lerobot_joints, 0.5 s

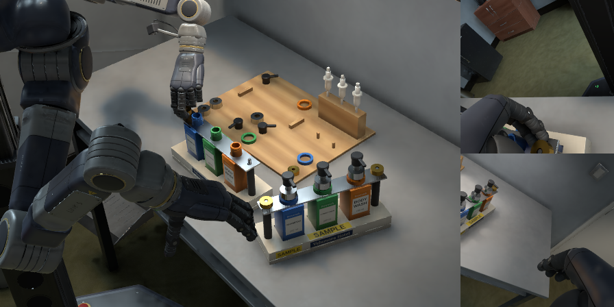R joints 106 57 -40 99 81 -108 -35, 269 -520 385, 0 0 -100, 98 20 0, 96, tips 15 -12 123, 21 106 124, 4 106 125, -13 107 122, -28 104 102. L joints 73 54 -107 101 89 -77 -85, 309 166 143, 0 0 -100, 41 91 0, 23, tips 14 -27 125, 25 -63 126, 7 -65 125, -10 -40 66, -21 -39 60. Torso joints 703. Base. Camera 212 -1287 1160, 10 77 -63, 98 -19 -7
{"right_j1.pos": 106.4, "right_j2.pos": 57.2, "right_j3.pos": -40.1, "right_j4.pos": 98.6, "right_j5.pos": 81.0, "right_j6.pos": -108.4, "right_j7.pos": -35.0, "right_grip.pos": 100, "right_thumb_x.pos": 14.9, "right_thumb_y.pos": -12.1, "right_thumb_z.pos": 123.1, "right_index_x.pos": 21.1, "right_index_y.pos": 105.7, "right_index_z.pos": 124.2, "right_middle_x.pos": 4.0, "right_middle_y.pos": 106.3, "right_middle_z.pos": 125.3, "right_ring_x.pos": -12.5, "right_ring_y.pos": 106.7, "right_ring_z.pos": 121.6, "right_little_x.pos": -28.1, "right_little_y.pos": 104.4, "right_little_z.pos": 102.2, "left_j1.pos": 72.7, "left_j2.pos": 54.4, "left_j3.pos": -106.6, "left_j4.pos": 100.8, "left_j5.pos": 89.0, "left_j6.pos": -77.5, "left_j7.pos": -84.9, "left_grip.pos": 23, "left_thumb_x.pos": 14.4, "left_thumb_y.pos": -26.8, "left_thumb_z.pos": 124.7, "left_index_x.pos": 24.5, "left_index_y.pos": -63.3, "left_index_z.pos": 125.6, "left_middle_x.pos": 6.5, "left_middle_y.pos": -65.3, "left_middle_z.pos": 125.5, "left_ring_x.pos": -9.6, "left_ring_y.pos": -40.2, "left_ring_z.pos": 66.3, "left_little_x.pos": -21.4, "left_little_y.pos": -39.0, "left_little_z.pos": 59.6, "t1.pos": 702.8, "forward.pos": 0.0, "left.pos": 0.0, "turn_left.pos": 0.0}

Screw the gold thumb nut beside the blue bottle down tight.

{"right_j1.pos": 106.5, "right_j2.pos": 57.0, "right_j3.pos": -40.1, "right_j4.pos": 98.7, "right_j5.pos": 80.9, "right_j6.pos": -108.3, "right_j7.pos": -35.2, "right_grip.pos": 100, "right_thumb_x.pos": 14.9, "right_thumb_y.pos": -12.0, "right_thumb_z.pos": 123.1, "right_index_x.pos": 21.1, "right_index_y.pos": 105.6, "right_index_z.pos": 124.3, "right_middle_x.pos": 3.9, "right_middle_y.pos": 106.3, "right_middle_z.pos": 125.3, "right_ring_x.pos": -12.6, "right_ring_y.pos": 106.7, "right_ring_z.pos": 121.6, "right_little_x.pos": -28.2, "right_little_y.pos": 104.3, "right_little_z.pos": 102.2, "left_j1.pos": 50.0, "left_j2.pos": 60.4, "left_j3.pos": -104.1, "left_j4.pos": 91.2, "left_j5.pos": 93.5, "left_j6.pos": -92.8, "left_j7.pos": -113.6, "left_grip.pos": 5, "left_thumb_x.pos": 16.0, "left_thumb_y.pos": -42.3, "left_thumb_z.pos": 120.4, "left_index_x.pos": 22.7, "left_index_y.pos": -55.8, "left_index_z.pos": 123.3, "left_middle_x.pos": 5.5, "left_middle_y.pos": -60.1, "left_middle_z.pos": 123.1, "left_ring_x.pos": -9.6, "left_ring_y.pos": -40.2, "left_ring_z.pos": 62.4, "left_little_x.pos": -20.4, "left_little_y.pos": -39.0, "left_little_z.pos": 56.6, "t1.pos": 703.8, "forward.pos": -0.1, "left.pos": 0.0, "turn_left.pos": 0.0}
